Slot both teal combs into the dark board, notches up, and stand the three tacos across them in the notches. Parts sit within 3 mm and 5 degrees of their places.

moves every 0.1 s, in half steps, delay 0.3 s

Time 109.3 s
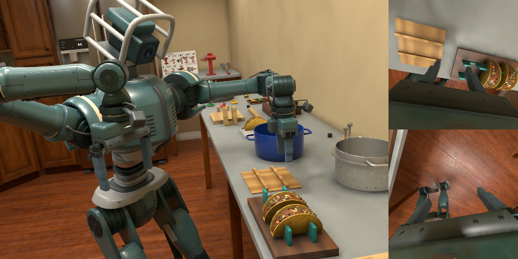C517 R457574415500600500438500422110e381520413 L560602495501600498508498400060e562558574

L521502626
L519500624
L517502628
L515502628
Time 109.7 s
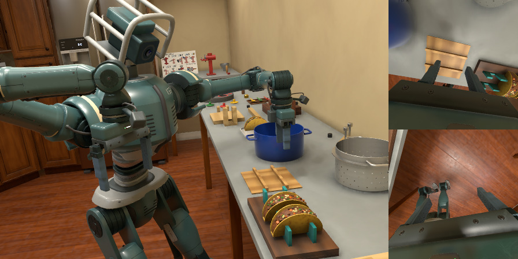C517 R457574415500600500438500422110e381519413 L565603522501600499508499400060e553558599

L513500628
L513500628
L511500627
L509502627
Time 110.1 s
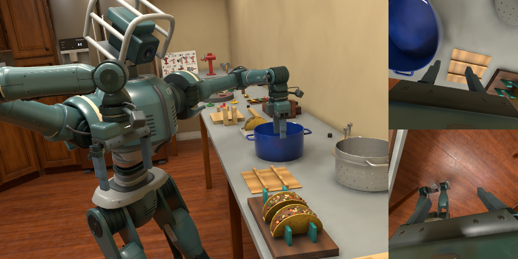C517 R457574415500600500438500422110e381519413 L569603549501600499508499400060e536558620

L507502627e416500545
L504500629e418506537
L500500629
L498502628
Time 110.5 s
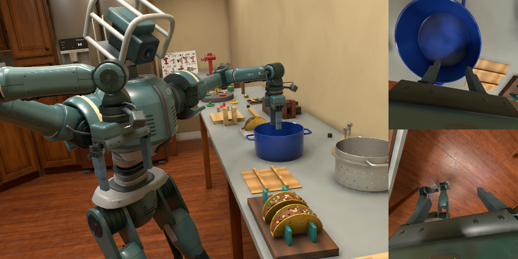C517 R457574415500600500438500422110e381519413 L571603576500600499508499400060e518558631

L497502626
L495500626e449502511
L494502628e457506508
L494504628e467504505
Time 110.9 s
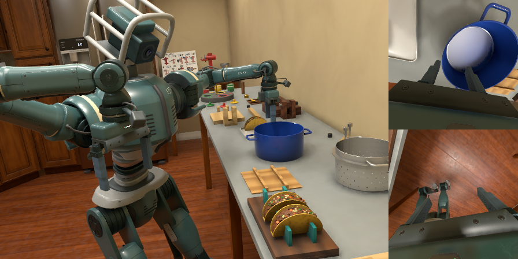C517 R457574415500600500438500422110e381519413 L571603603500600499508499400060e503558636

L492506628e476502504
L492512628
L491518624502498500500
L491524620
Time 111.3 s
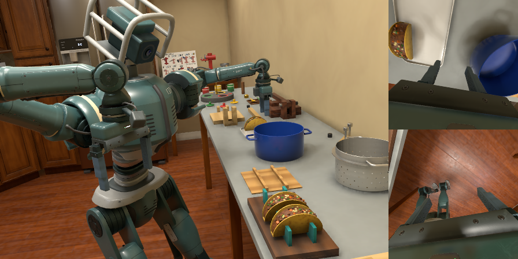C517 R457574415500600500438500422110e381519413 L570603630500600499508499400060e495559638

L493522602
L495520576
L498514544
L500506518
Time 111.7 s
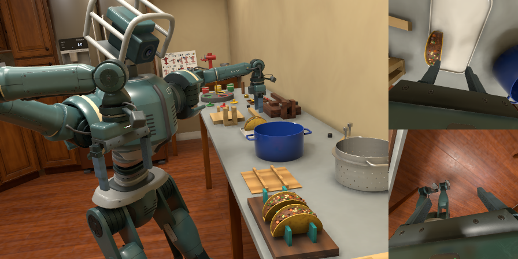C517 R457574415500600500438500422110e381519413 L568607655500600499509499400060e496558638

Le500508502
hold
hold
hold
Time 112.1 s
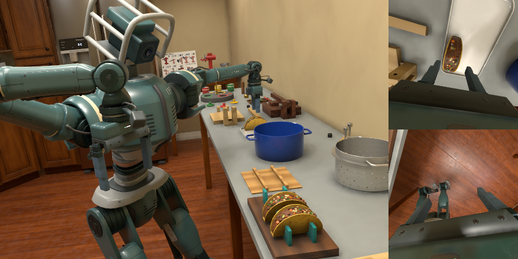C517 R457574415500600500438500422110e381519413 L567610664500600499509499400060e497558637

L498518502
L498536504
L498548504
L500550502
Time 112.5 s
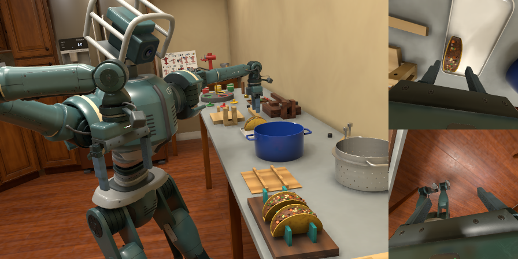C517 R457574415500600500438500422110e381519413 L567610664500600500509500400060e497559637

L500546502
L500538500
L500522500
hold
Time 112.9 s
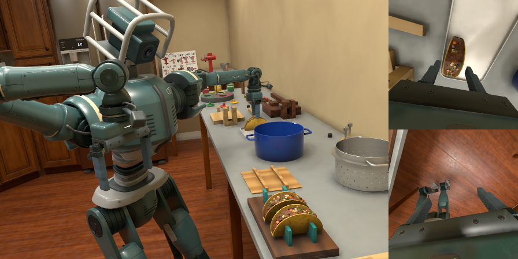C517 R457574415500600500438500422110e381519413 L567620664500600500509500400060e497562637

hold
L500498500500502500497
L500500500500502500496
L500500500500500500497
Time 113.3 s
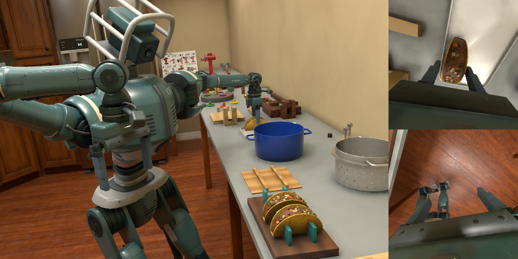C517 R457574415500600500438500422110e381519413 L567624664500600500509500400060e497562637

hold
L500500500500500500497
hold
L500500500500500500497
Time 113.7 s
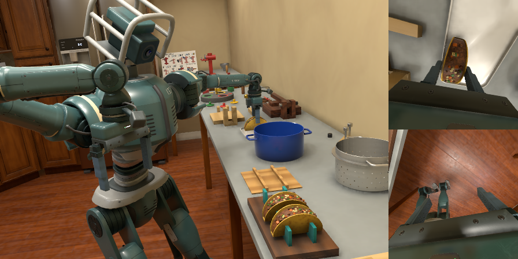C517 R457574415500600500438500422110e381519413 L567624664500600500508500400054e497562637

hold
L500500500500500500497
hold
hold
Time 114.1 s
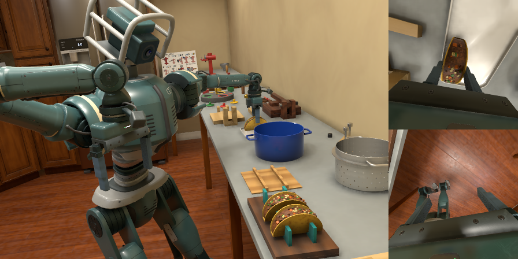C517 R457574415500600500438500422110e381519413 L567624664500600500508500400048e497562637

hold
L500478500e496500500
L500452500500500500497e494492499
L500418498500500500508e498478502
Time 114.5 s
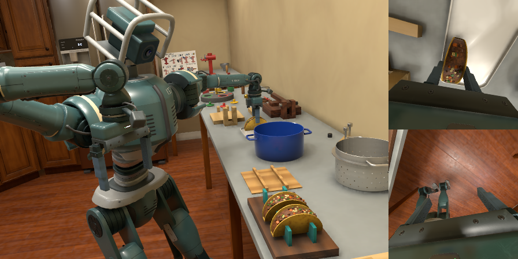C517 R457574415500600500438500422110e381519413 L567624664500600500508500400046e497562637

Re500502500 L501398490e500470500
L503396462e498472500
L506406434e492464499
L508426408e490462499
